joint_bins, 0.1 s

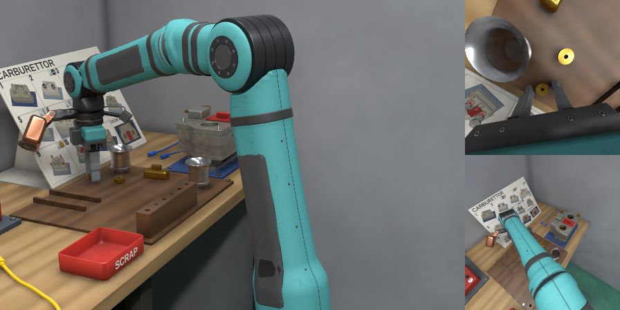R joints -8 8 99 0 73 -73, 724 98 16, 0 0 -100, -99 15 0, 38. Camera -736 672 539, 80 -53 -30, -55 -83 0

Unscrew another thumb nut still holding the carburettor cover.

128 126 125 127 131 132 88
